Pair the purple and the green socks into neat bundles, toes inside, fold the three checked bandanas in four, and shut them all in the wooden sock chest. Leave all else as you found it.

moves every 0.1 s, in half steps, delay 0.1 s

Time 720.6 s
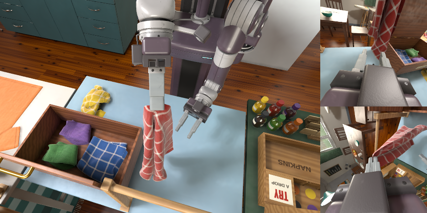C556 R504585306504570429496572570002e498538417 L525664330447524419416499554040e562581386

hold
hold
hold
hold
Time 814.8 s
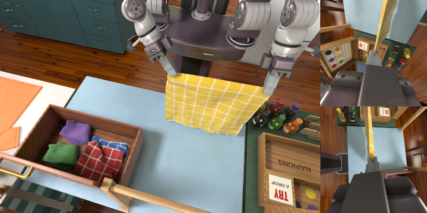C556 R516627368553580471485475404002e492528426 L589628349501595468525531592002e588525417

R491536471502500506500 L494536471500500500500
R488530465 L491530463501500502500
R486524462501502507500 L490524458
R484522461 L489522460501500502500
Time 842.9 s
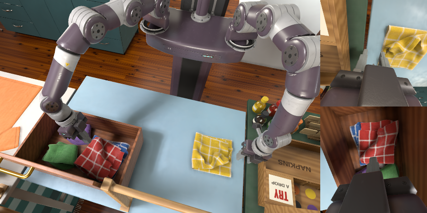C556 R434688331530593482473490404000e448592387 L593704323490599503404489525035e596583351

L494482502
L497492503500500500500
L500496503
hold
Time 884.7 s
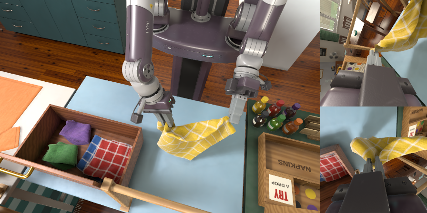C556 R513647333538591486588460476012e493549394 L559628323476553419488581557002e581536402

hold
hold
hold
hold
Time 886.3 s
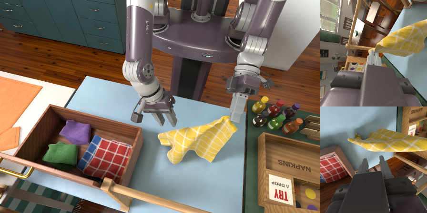C556 R513647333538591485588459475035e493549394 L559628323477553418489582556002e581536403

hold
hold
R500500503
R500502506503504497500 L500496500
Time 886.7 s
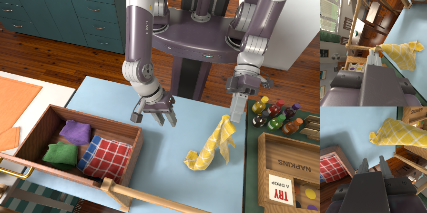C556 R513647333538591485588459475035e493549394 L559628323477553418489582556002e581536403

R499504511506510492500 L500492500499502498500
R500506516509516486500 L497488500
R501508520511518482500 L496484498497502497500
R503510521513520481500 L497484497497504497500
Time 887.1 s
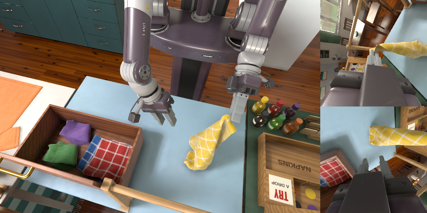C556 R513648334542590486584456467035e492549394 L559626323476553418490582556002e581535403

R504510520513522481500 L497484497497504497500
R506508519513522481500 L497484497497502497500
R507506518513522481500 L497484497497502497500
R509506516514520480500 L497482497497502497500
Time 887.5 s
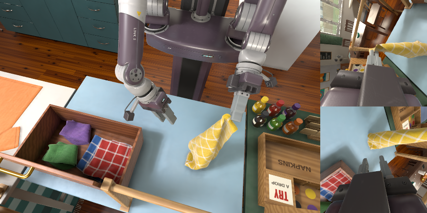C556 R514650338553584487569449449035e488551393 L558623322476552418494583555002e582534406

R510504515514520480500 L497482497496502495500
R510502512511522480500 L497482497496502495500
R512500511511522480500 L497482497497504497500
R512500511511520480500 L497482497499504496500
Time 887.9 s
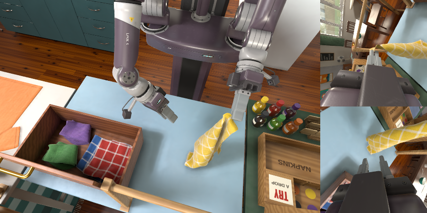C556 R516651341563577486551446434035e486553392 L557620321476551417497585553002e582533407

R514500509511520480500 L497484497497502497500
R514500507511522480500 L497484497497502497500
R514500507511522480500 L497482497497502497500
R512498505511522480500 L497482497497502497500
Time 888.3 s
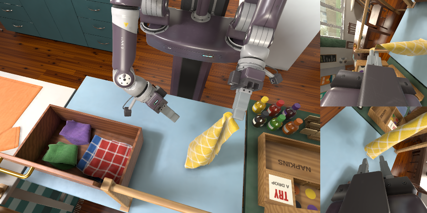C556 R519652342571568482532446422035e484555391 L557616319475550417500585552002e583532409

R511496504510522481500 L497482497496504495500
R513496502510522481500 L497482497
R511498501510522481500 L497480497497502497500
R510496499510522478500 L496480495496502495500
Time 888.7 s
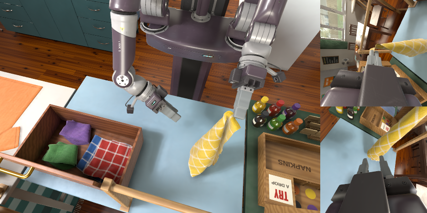C556 R521651342576561476513449415035e483556390 L556613318475550417503586550002e583532410

R507496499510522478500 L496480495496504495500
R507498499510522481500 L496480495496504495500
R506498498508522482500 L497482497
R506498498510524481500 L497482497497502497500
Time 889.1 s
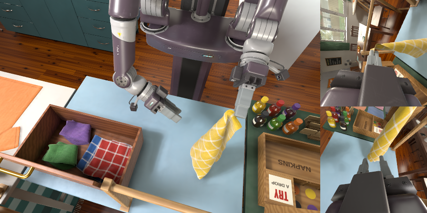C556 R523651341579550466489457410035e482559389 L555609317475548416508587548002e584531412

R503498497510524481500 L497480497496504495500
R502498496508524482500 L497480497498504494500
R498500494508524482500 L497480497499502496500e501492502
R496502495508524482500 L496478495497502497500
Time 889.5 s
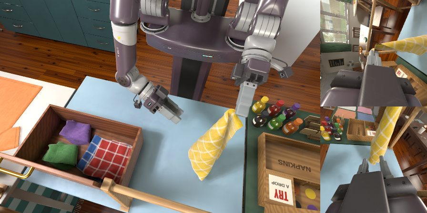C556 R523651340579543455468466411035e481561387 L554605315474548416511588547002e584530414

R493502495507526483500 L497484497497502497500
R492504494507526483500 L499490498497502497500
R492504494508526485500
R493506498510526484500
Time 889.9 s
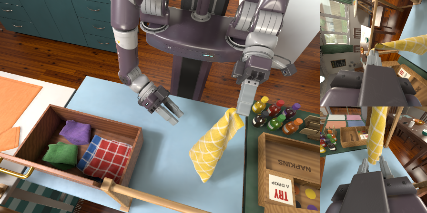C556 R522652338575537445451475417035e481563386 L554603314474547416514588545002e584530414

R493508501508526485500
R496510501508526485500
R497512503508528485500
R497516505509528486500
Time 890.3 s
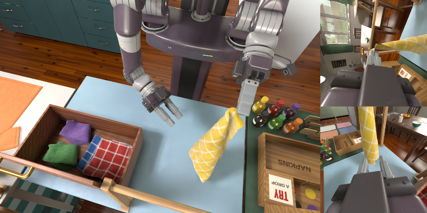C556 R520654338567533434433488427035e482566385 L554603314474547416514588545002e584530414

R499518511508528488500
R503520516509528489500
R504524520511528491500
R505530527511528491500
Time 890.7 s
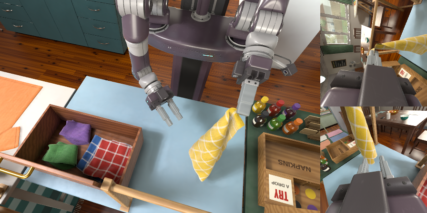C556 R520658339555533423419499442035e487570383 L554603314474547416514588545002e584530414

R504534539509530495500
R506538550510530499500
R503536558510528505500
R501532565508526509500
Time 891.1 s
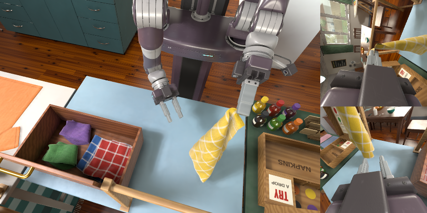C556 R521666349536538415407506463035e502578380 L554603314474547416514588545002e584530414

R497524558506520510500
R497514542502512509500
R497506524501506504500
hold
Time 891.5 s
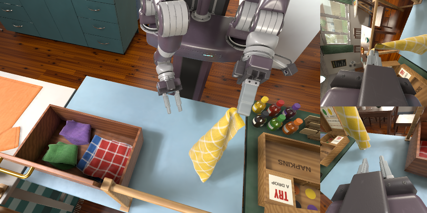C556 R520670358524543413403501474035e512583382 L554603314474547416514588545002e584530414

hold
hold
R500500503498500501500
L500496503
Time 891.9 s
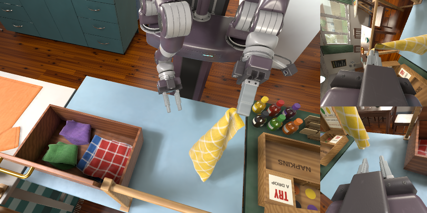C556 R520671359523544413403500475035e514584382 L554603314474547416514588545002e584530414

R500498503 L500496503501500502500
L498496504504498505500
L498494504511494509500
L498492504516490512500
